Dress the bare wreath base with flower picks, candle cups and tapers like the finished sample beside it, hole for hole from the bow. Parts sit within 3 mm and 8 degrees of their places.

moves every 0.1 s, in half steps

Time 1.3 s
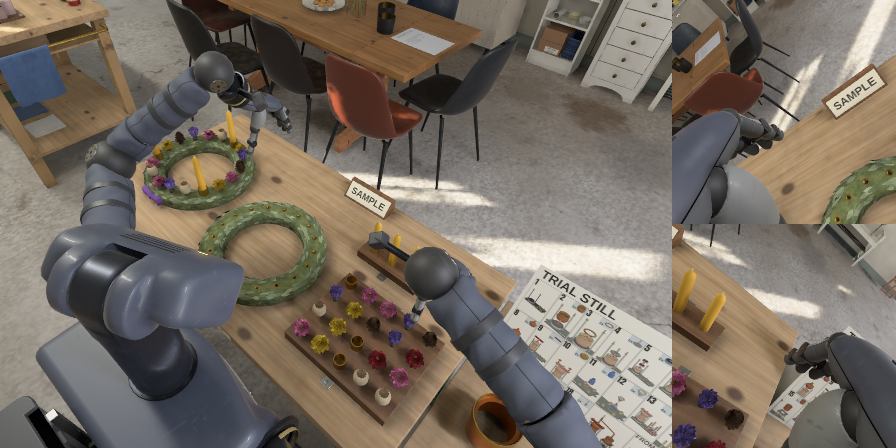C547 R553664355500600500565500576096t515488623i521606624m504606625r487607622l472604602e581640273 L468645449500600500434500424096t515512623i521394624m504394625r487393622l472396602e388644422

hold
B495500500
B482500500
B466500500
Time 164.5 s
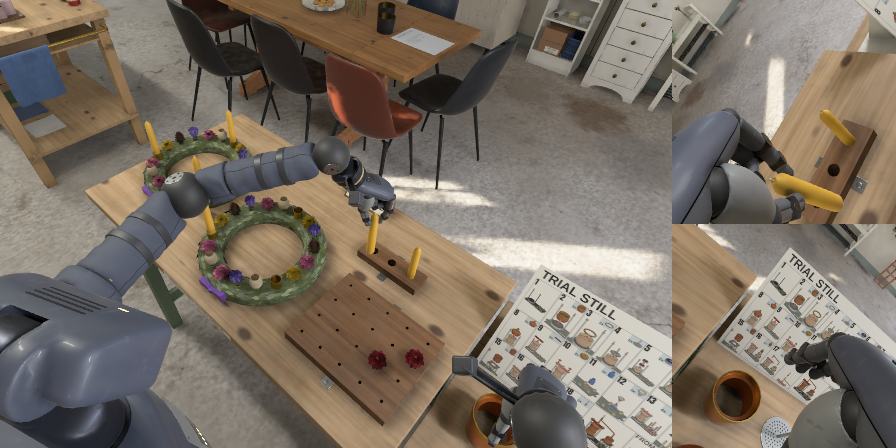C547 R575664306500600500565500576096t515488623i521606624m504606625r487607622l472604602e556646212 L527673412500600501404501472005t515468624i515439625m507456564r490459557l479460552e430649403

L394500470498508502500
L396500469498506500500m500499499r499499499l500499499
L394502470498506500500
L394502470498506502500
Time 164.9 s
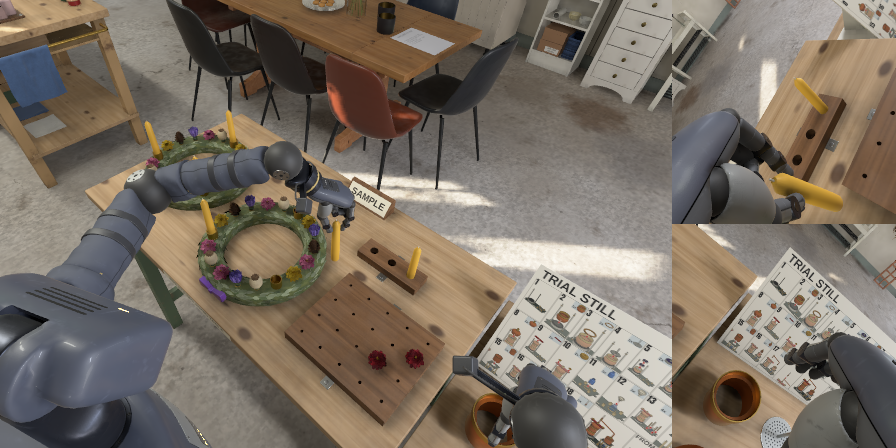C547 R576664306500600500565500576096t515488623i521606624m504606625r487607622l472604602e556646212 L508673406501600501403501476006t515468624i515439625m507455563r490458556l478459551e409652408

L394502470498506502500
L396502471498506502500e397498499
L400504473498506502500e403496493
L409504474
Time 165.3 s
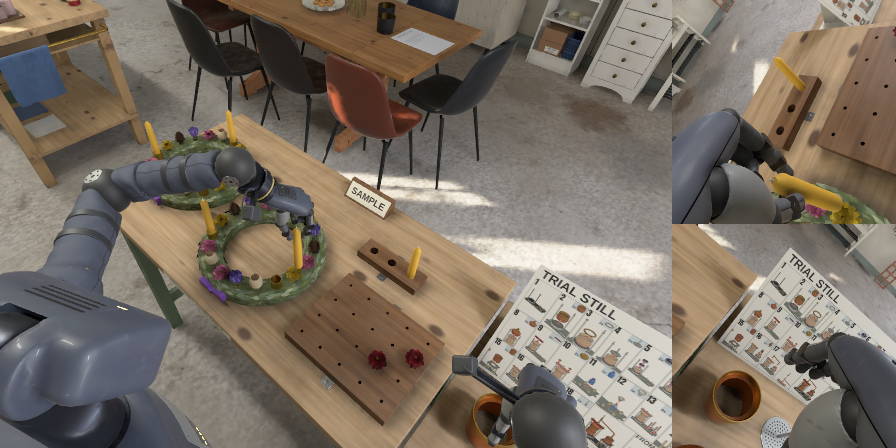C547 R575664306500600500565500576096t515488623i521606624m504606625r487607622l472604602e556646212 L484673399500600501402500480006t515468624i515439625m507455563r490458556l478459551e388652408

L427506478498504500500
L446508486
L467510492
L481510494
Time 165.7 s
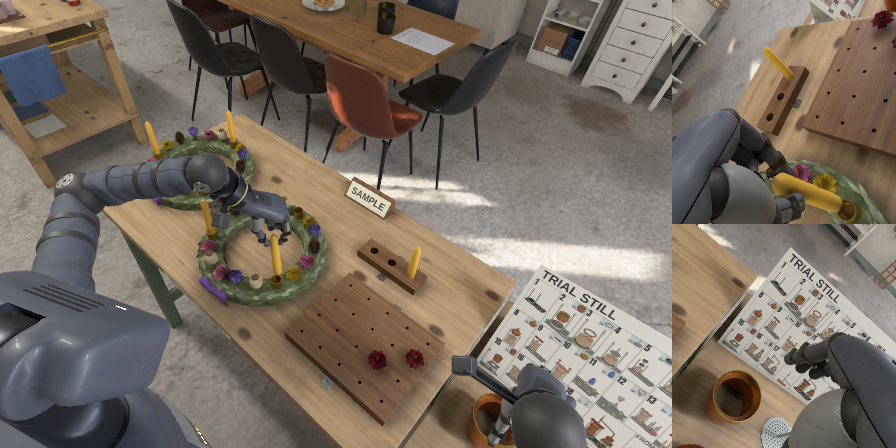C547 R575664306500600500565500576096t515488623i521606624m504606625r487607622l472604602e556645212 L473675396500600500402500481006t515468624i515439625m507455563r490458556l478459551e375653405

L492506497
hold
hold
L500510500
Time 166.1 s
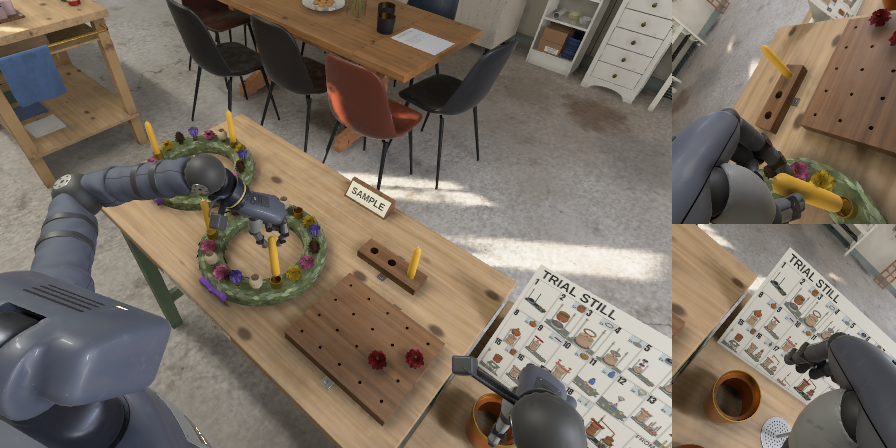C547 R575664306500600500565500576096t515488623i521606624m504606625r487607622l472604602e556645212 L473675396500600500402500481006t515468624i515439625m507455563r490458556l478459551e374653405

L500522498
L498530498
L500534500
L500534500
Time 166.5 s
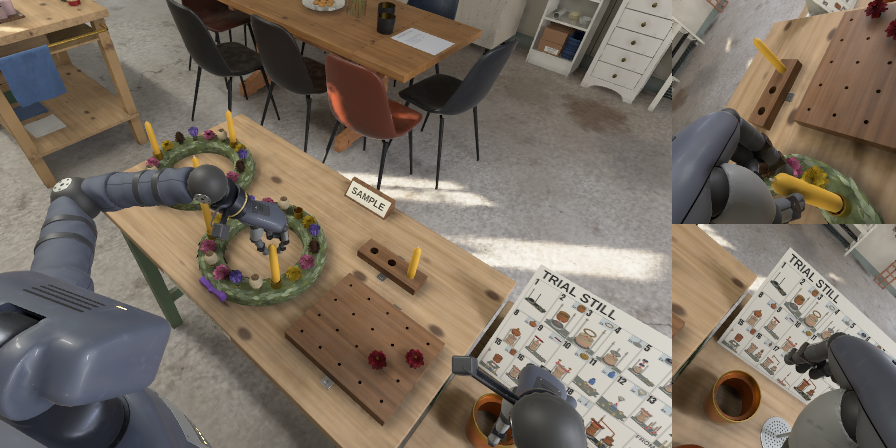C547 R575664306500600500565500576096t515488623i521606624m504606625r487607622l472604602e556645212 L473682395500600500402500482006t515468624i515439625m507455563r490458556l478459551e373655404

L500530500
L498524500
L500520500
L500512500
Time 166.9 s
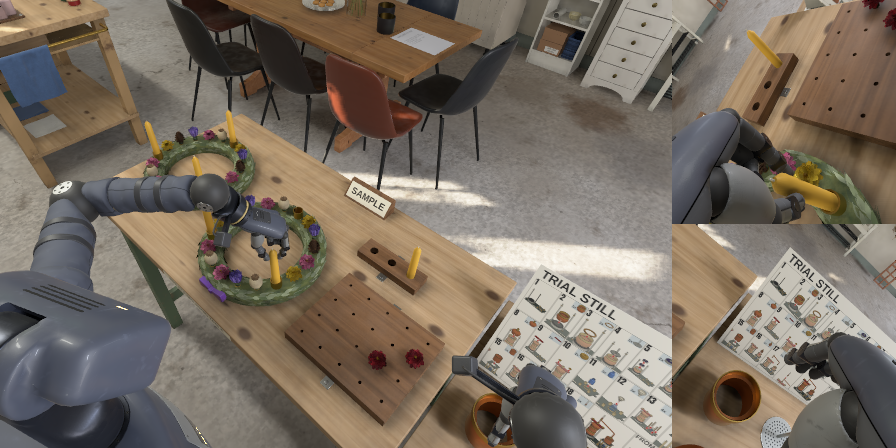C547 R575664306500600500565500576096t515488623i521606624m504606625r487607622l472604602e556645212 L473687395500600500402500481006t515468624i515439625m507455563r490458556l478459551e372657404

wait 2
L500500500t501496499i501504499
L500498500t500499500i500501500
L500488500t500501500i500498500
L500474500t500503500i500497500
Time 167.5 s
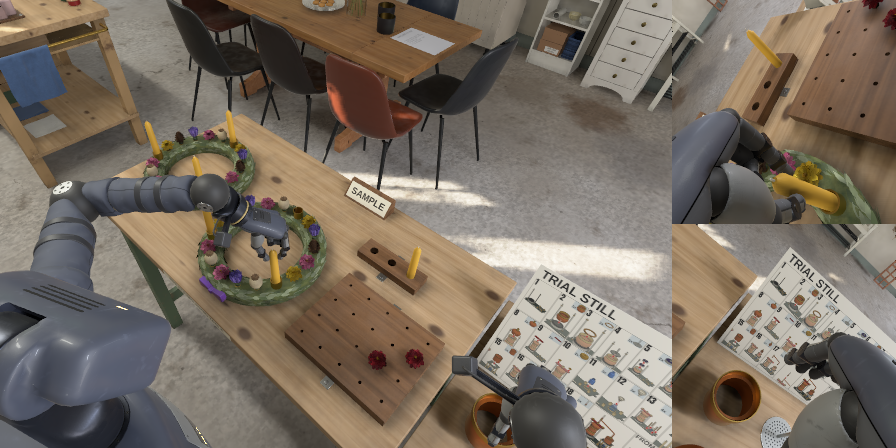C547 R575664306500600500565500576096t515488623i521606624m504606625r487607622l472604602e556645212 L473686396500600500402500481008t515469625i515437626m507455563r490458556l478459551e372657404

L500452500t500504500i500496500
L506438501t500507500i500493500m500500502r500501502l500501501
L543452505500496500500m500500504r501503503l501503503
L584478511500494502500m500500506r500501506l501502505
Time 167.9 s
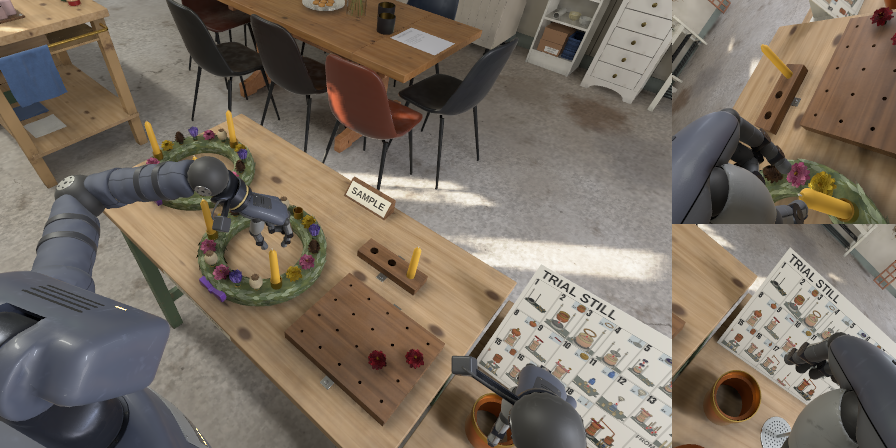C547 R575664305500600500565500576096t515488623i521606624m504606625r487607622l472604602e556645212 L476676396500600500402500480017t515475625i516431626m507455565r490459558l478460552e378654406

L608496514500492502500m500500506r500501504e611494520
L612502514500492500500t500501500m500500505r500500503
L610500514502490498500m500501505r500500502l500500502
L608498514502490498500r500500502
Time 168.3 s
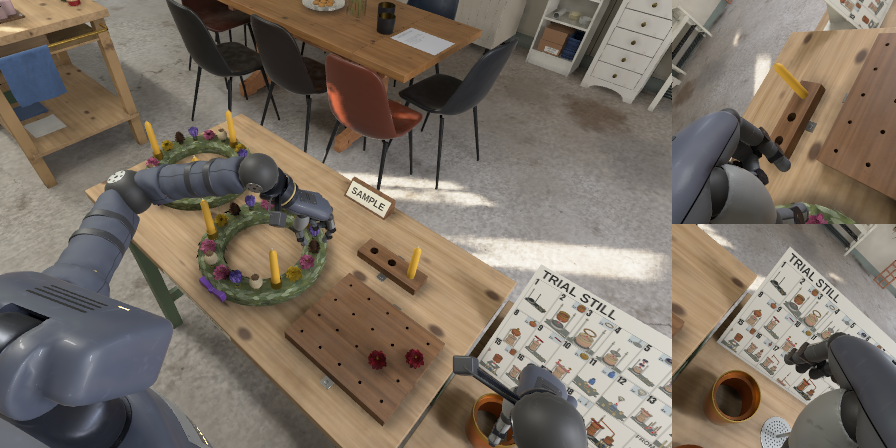C547 R576664306500600500566500576096t515488623i521606624m504606625r487607622l472604602e556646212 L499675399499600500403499475019t515476624i516429626m507456572r490460562l479461556e401653409

L610500514502490498500i499500500r500500502l500500502
L612502514500488500500r500500502
L612502514500488500500r500500502l501500502
L610500516502488498500
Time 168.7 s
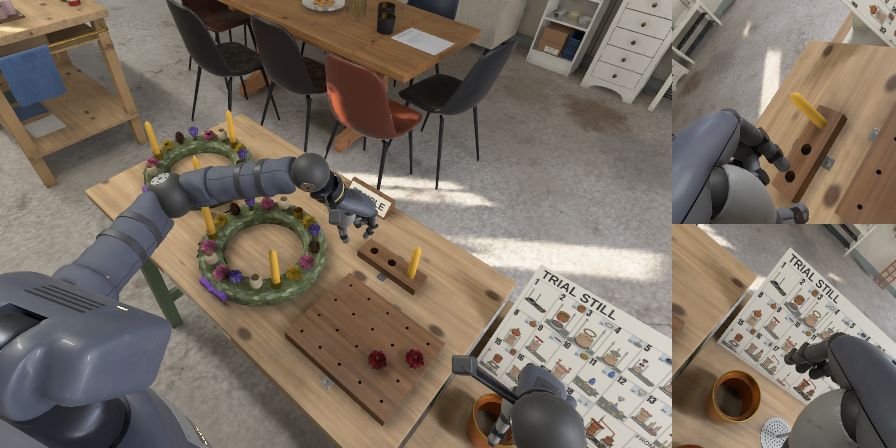C547 R575664306500600500565500576096t515488623i521606624m504606625r487607622l472604602e556646212 L520675402499600499405498468019t515477624i515429626m507456574r490460565l478461558e424652405

L608500516502490498500r500500501e596478461
L608502516502490498500
L610510514502490498500
L606524514502492498500
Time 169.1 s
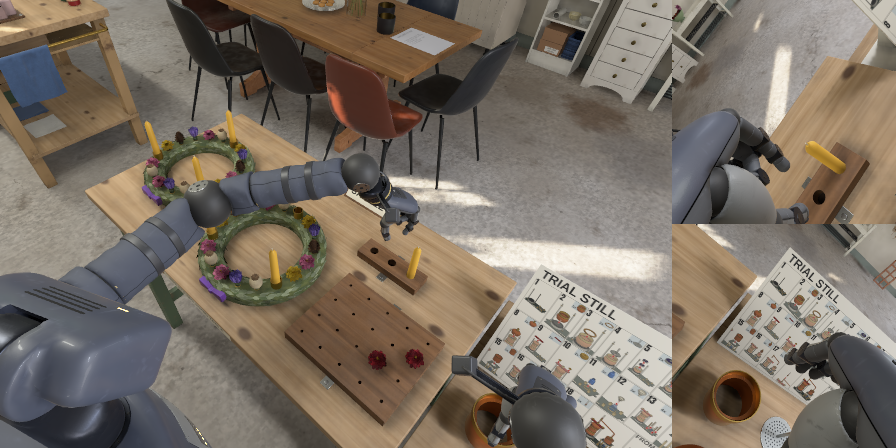C547 R575664306500600500566500576096t515488623i521606624m504606625r487607622l472604602e556646212 L546676405499600499408499460019t515477624i515429626m507456574r490460566l479461560e446647394

L580548511502494498500
L551570508502494498500
L523574507
L507564505t500499500i500502500
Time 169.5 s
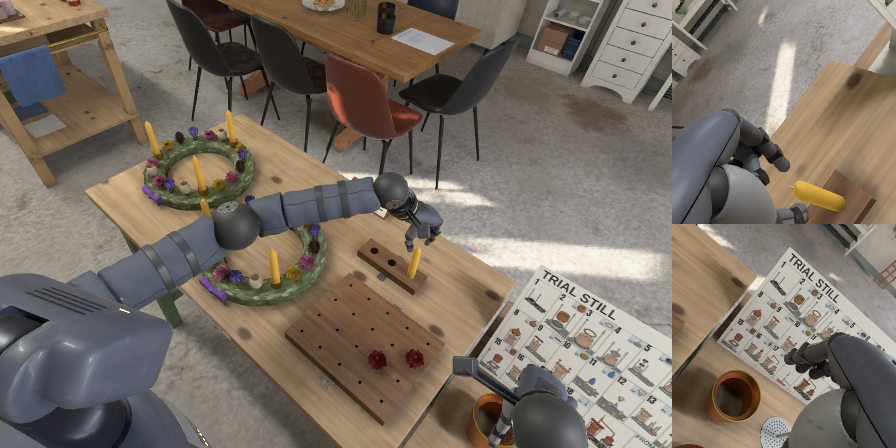C547 R576664305500600500565500576096t515488623i521606624m504606625r487607622l472604602e556646212 L558689407499600500410499457019t515477624i515429626m507456574r490460566l479461560e458651384

L500546504t501495499i501506499m500500499r500500499l500499499
L498528500t500497500i500503500m499500500r500500501l500499500
L500512500t500496499i500505499r500500499
L500504500t499500500i499500500m500500501r500500501l500500501
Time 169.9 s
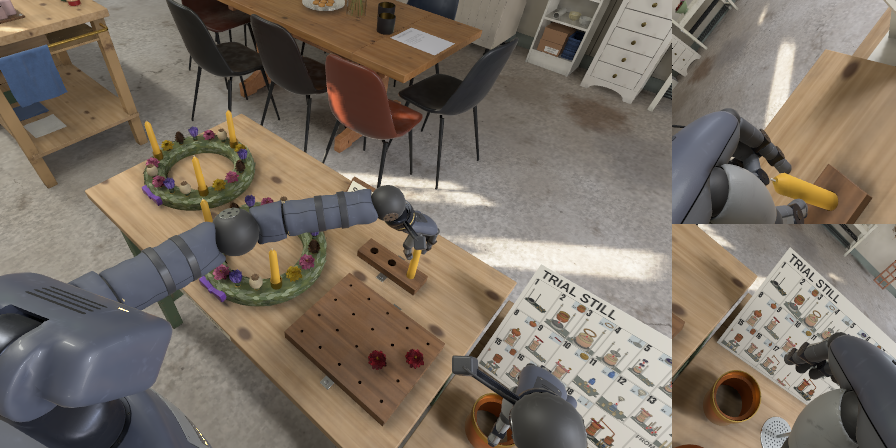C547 R576664306500600500565500576096t515488623i521606624m504606625r487607622l472604602e556646212 L558696407500600500410500457013t515473624i515433625m506457574r490460566l479460559e457655385

Lt500501500
Li500499500
Lt500498500i500504500
Lt500496500
Li500504500
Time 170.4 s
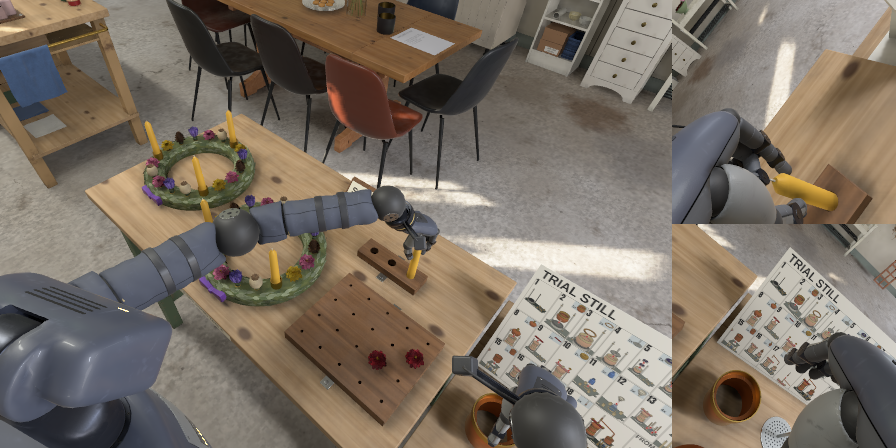C547 R576664306500600500565500576096t515488623i521606624m504606625r487607622l472604602e556646212 L558696407500600500410500457011t515472624i515436625m507457574r490460567l479461560e457655385

Lt500497500i501505500
Lt500497500
Li501505500
Li500503499r500500499l500500499
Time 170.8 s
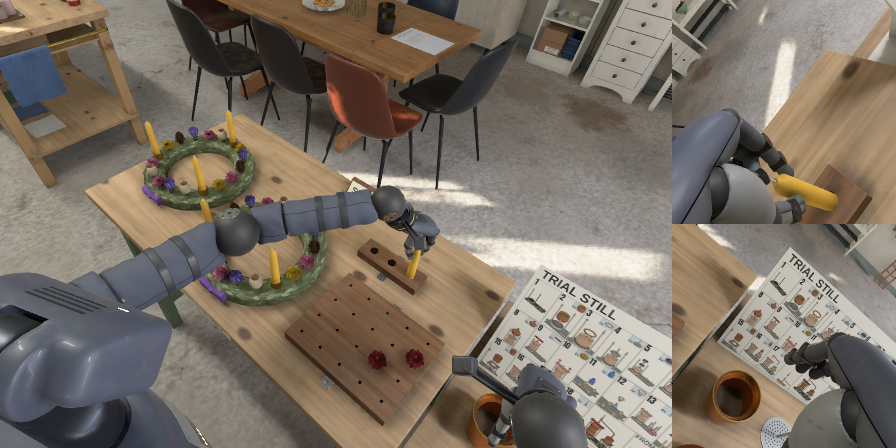C547 R575664306500600500565500576096t515488623i521606624m504606625r487607622l472604602e556646212 L558696407500600500410500457007t515470624i516439626m507457574r490460567l479461560e457655385

Lt501494498i501507497m500500497r500500497l500500498
L498498500t501492497i501507497l501500497
L498490500t501491498i501508498m500500497r500500497
L500478500m500500497r500500497l501499497
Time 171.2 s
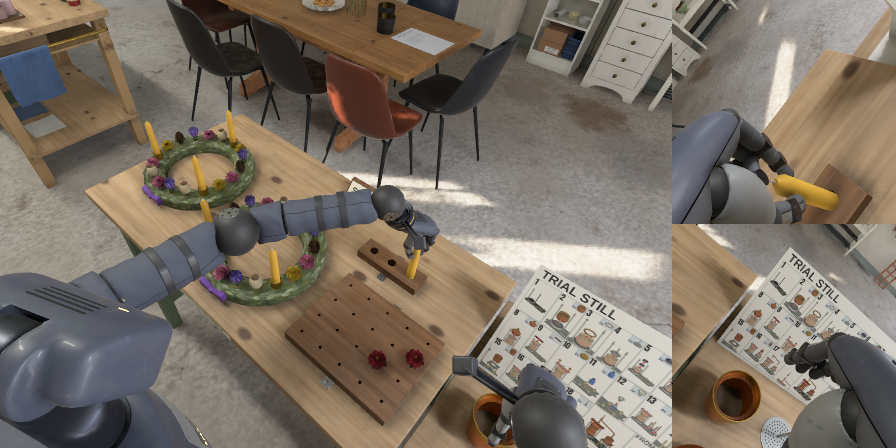C547 R576664306500600500565500576096t515488623i521606624m504606625r487607622l472604602e556646212 L558695407500600500410500457006t515469624i516440625m507456571r490460563l479461557e457655385

L500460500m500500497r500500497
L498446500m500500497r500500497l500500498
L487428508m500500497r500500497l500500498e493458511
L472418517
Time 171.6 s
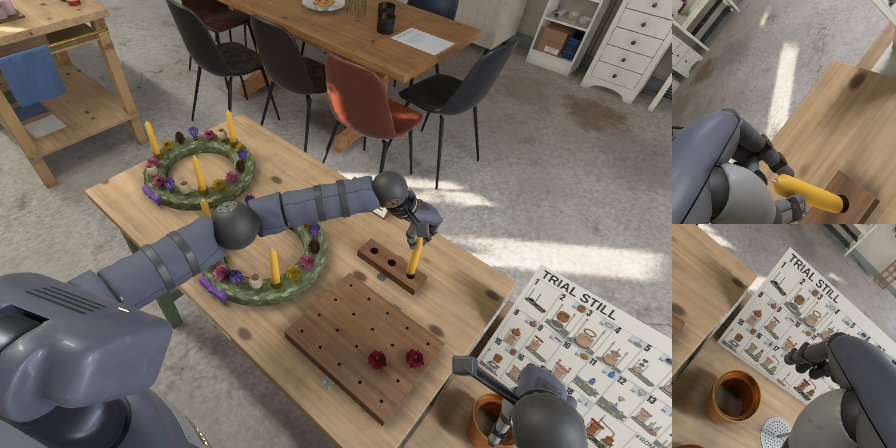C547 R576664306500600500565500576096t515488623i521606624m504606625r487607622l472604602e556646212 L557684408500600500410500457006t515469624i516440626m507456568r490460560l479460554e457649385

L446430536m500500497r500499497l500499498
L425454549
L412476558m500500497l500499498
L408492559e418506556
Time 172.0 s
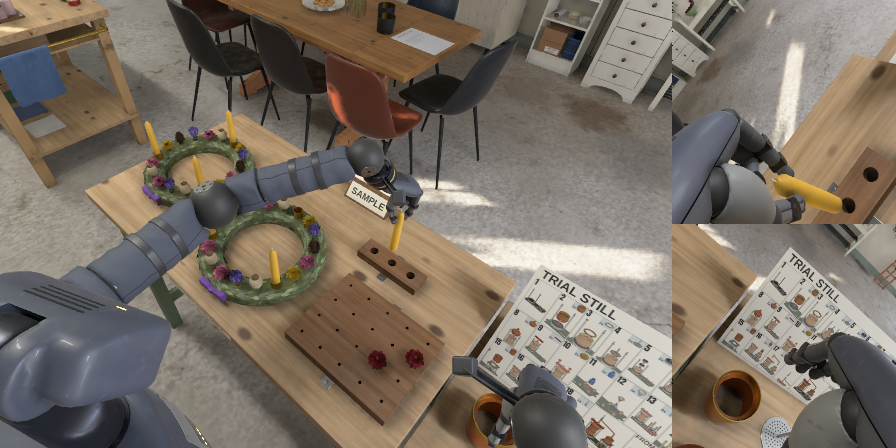C547 R575664306500600500565500576096t515488623i521606624m504606625r487607622l472604602e556645212 L543673417500600500410500457006t515469624i516440626m507456565r490459557l478459552e444646395

L408498559m500499498r499499499
L408498559
L408500559
L408500559r500498499
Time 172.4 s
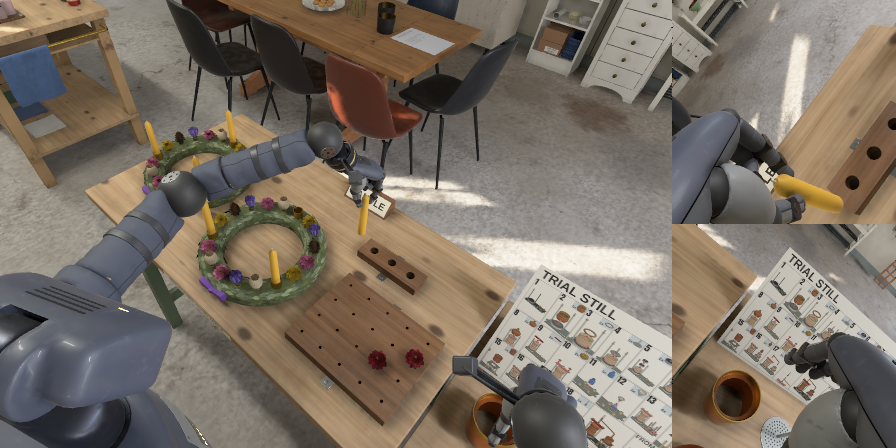C547 R576664306500600500565500576096t515488623i521606624m504606625r487607622l472604602e556646212 L526673428500600500410500457006t515469624i516440626m507455563r490458556l478459551e426649404

L408500561
L408500561e424500519
L410500558
L410498558
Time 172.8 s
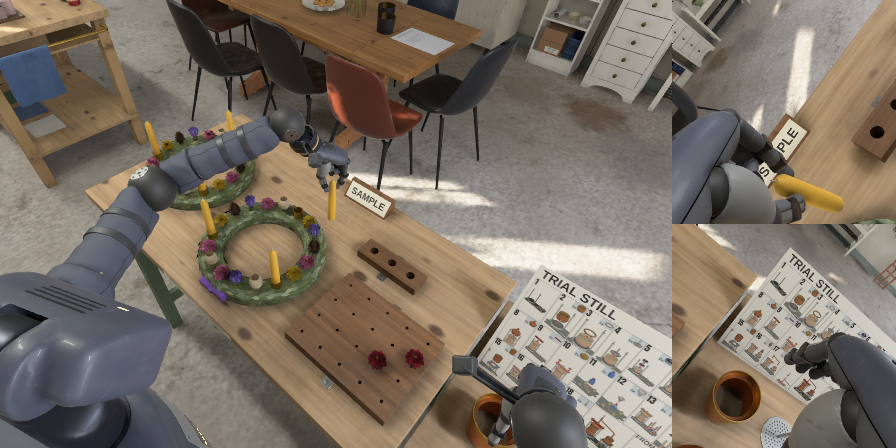C547 R575664306500600500565500576096t515488623i521606624m504606625r487607622l472604602e556646212 L504673442500600500410500457006t515469624i516440626m507455563r490457556l478459551e410650408

L413502554
L421504551
L436506541
L453506531
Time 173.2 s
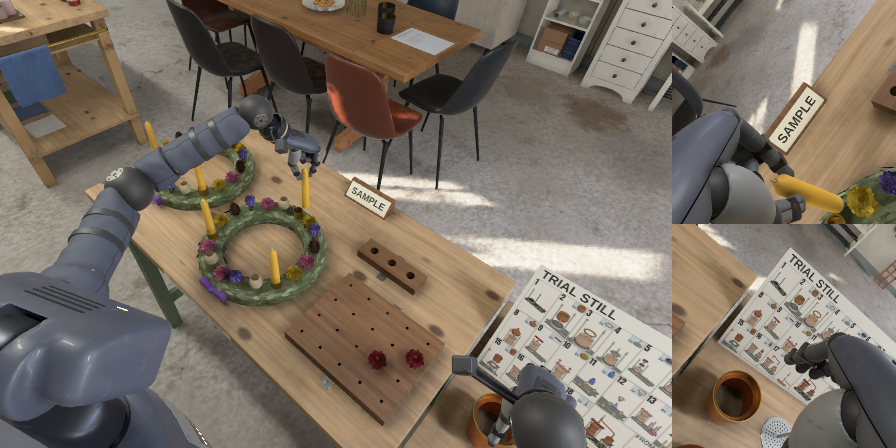C547 R575664306500600500565500576096t515488623i521606624m504606625r487607622l472604602e556646212 L487674453500600500410500457006t515469624i516440626m507455563r490457556l478459551e398652409

L472508519
L485508510
L492506503
hold
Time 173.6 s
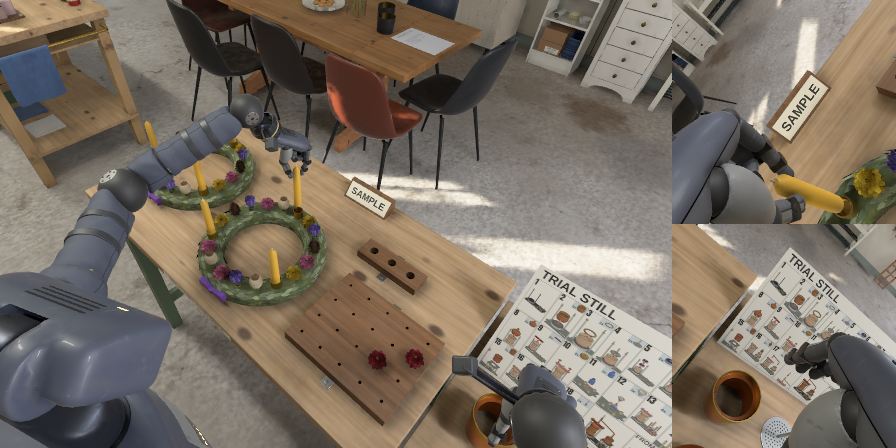C547 R575664306500600500565500576096t515488623i521606624m504606625r487607622l472604602e556646212 L483675455500600500410500457006t515469624i516440626m507455563r490457556l478459551e395653409

L500500500
hold
hold
L500510500
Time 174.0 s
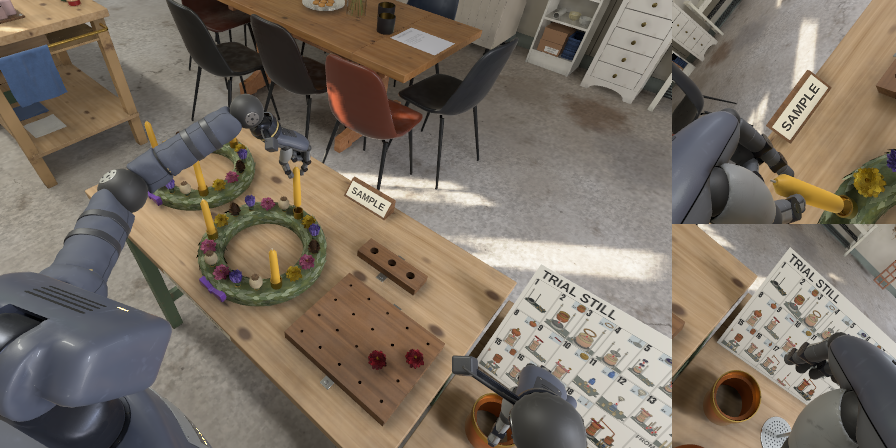C547 R575664306500600500565500576096t515488623i521606624m504606625r487607622l472604602e556646212 L483676456500600500410500457006t515469624i516440626m507455563r490457556l478459551e395653409

L500520502
L500530502
L502534502
L502534500
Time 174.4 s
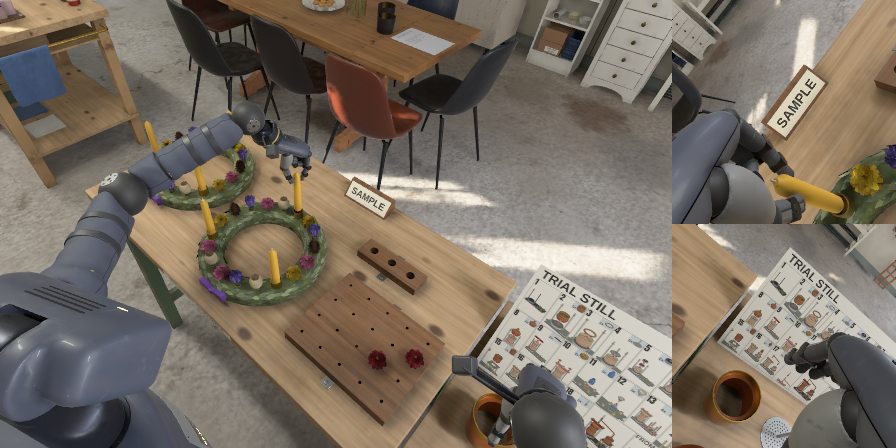C547 R575664306500600500565500576096t515488623i521606624m504606625r487607622l472604602e556646212 L483681456500600500410500457006t515469624i516440626m507455563r490457556l478459551e395655409

L500530500
L498524500
L498520500
L500510500
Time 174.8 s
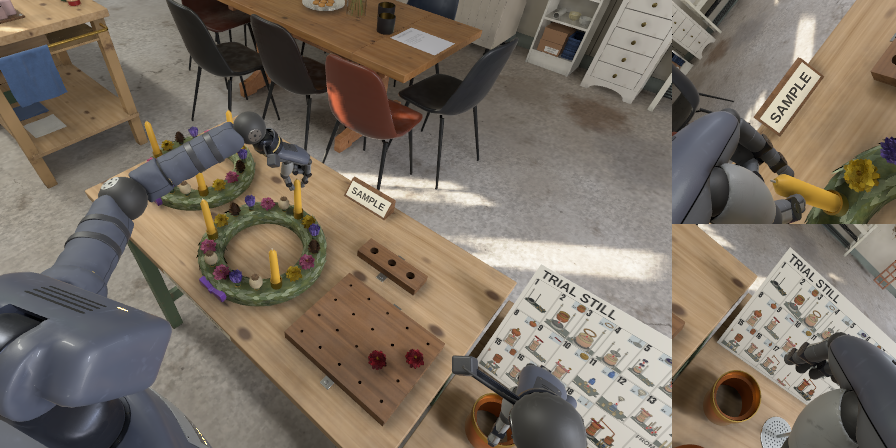C547 R575664306500600500565500576096t515488623i521606624m504606625r487607622l472604602e556646212 L483687456500600500410500457006t515469624i516440626m507455563r490457556l478459551e394658408

hold
L500502500
hold
Lt501494498i501506498
Lt500498499i500502499
L500498500t500501500i500499500
L500488500t500502500i500498500e500488502
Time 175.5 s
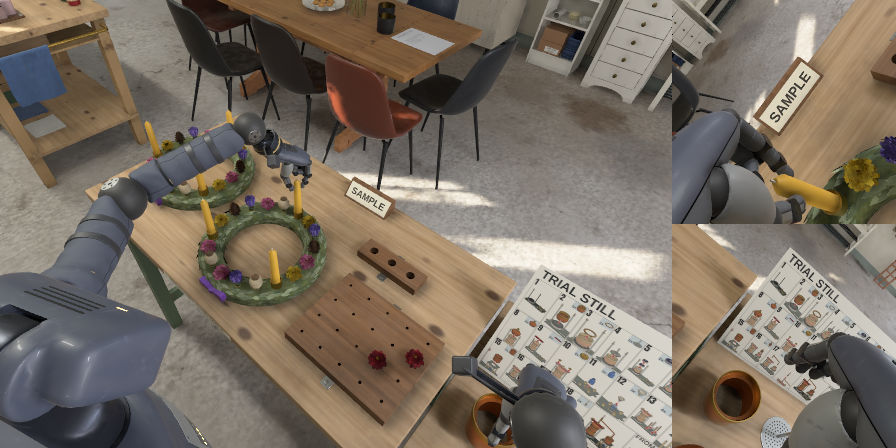C547 R575664306500600500565500576096t515488623i521606624m504606625r487607622l472604602e556646212 L483687456500600500410500457008t515470624i515439625m507455563r490457556l478459551e394658408

L500472500t500503500i500497500
L500444500t500504500i499496500
L497422494t500506500i499492500m500501505r500502504l500501502
L483414472m500501504l500502505
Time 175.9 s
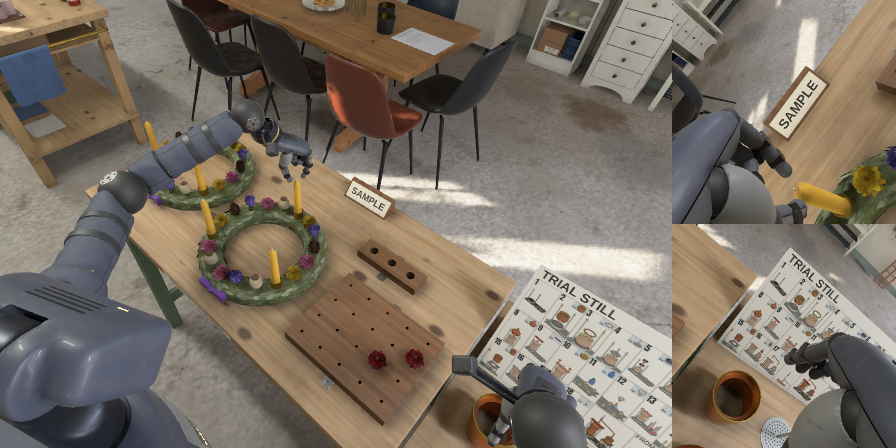C547 R575664306500600500566500576096t515488623i521606624m504606625r487607622l472604602e556646212 L483677456500600500410500457014t515474624i515434625m507455564r490457557l478459552e395653409

L466418447m499501507r500502507l500501504
L457438436t500501500r500500504
L454462435m500499504r500500504l501500502e445486494
L466482449m500500502r500500502
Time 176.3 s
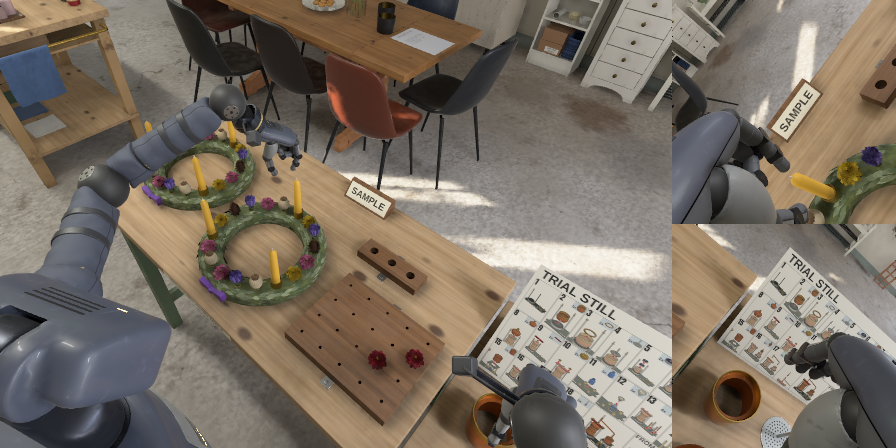C547 R575664305500600500565500576096t515488623i521606624m504606625r487607622l472604602e556646212 L475663443500600501410500457019t515477624i515429625m506456570r490459563l478460556e386649408

L478490468m500500502r500500502l500500502
L492498485m500500502r500500502l500500502
L498500496m500500502
Lm500500502r500501501
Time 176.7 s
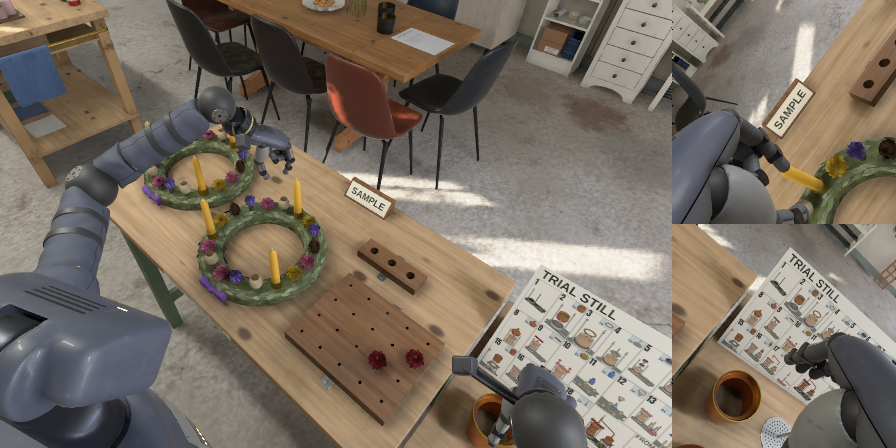C547 R575664306500600500565500576096t515488623i521606624m504606625r487607622l472604602e556646212 L472662439500600500410500457019t515477624i515430625m506457573r490459566l478460558e382649407

Ll501501501
hold
hold
hold
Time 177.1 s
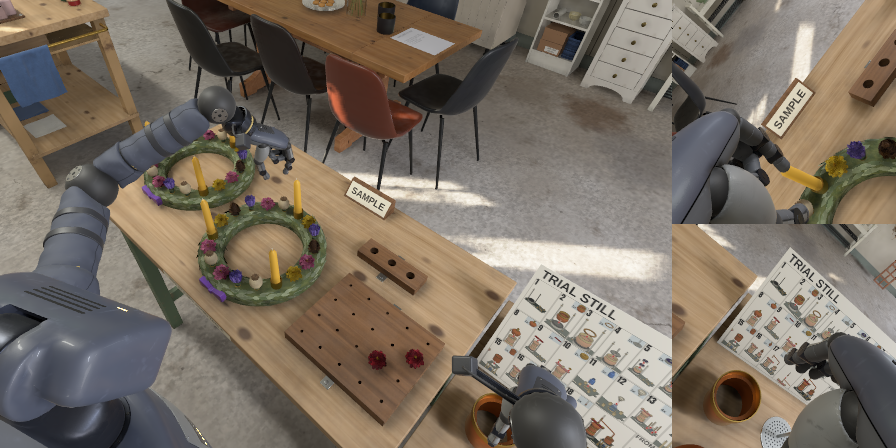C547 R575664306500600500565500576096t515488623i521606624m504606625r487607622l472604602e556646212 L472662439500600500410500457019t515477624i515430625m506457574r490460566l479461559e382648407

hold
hold
hold
hold
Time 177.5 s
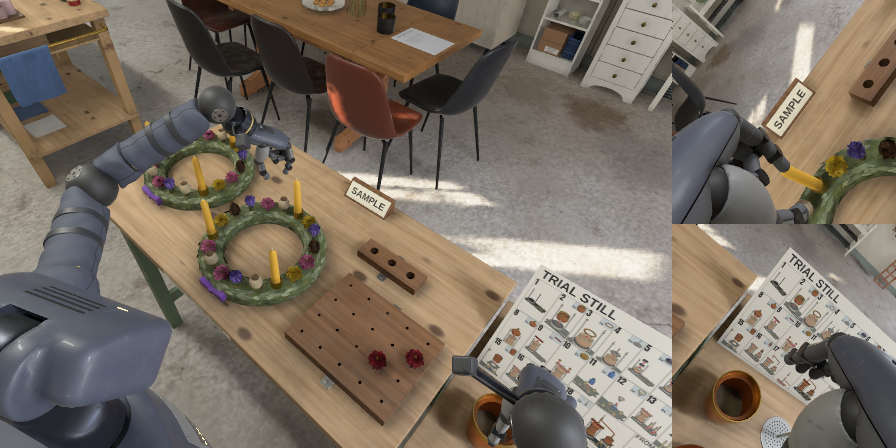C547 R575664306500600500565500576096t515488623i521606624m504606625r487607622l472604602e556646212 L472662439500600500410500457019t515477624i515430625m506457574r490460566l479461559e382648407

done
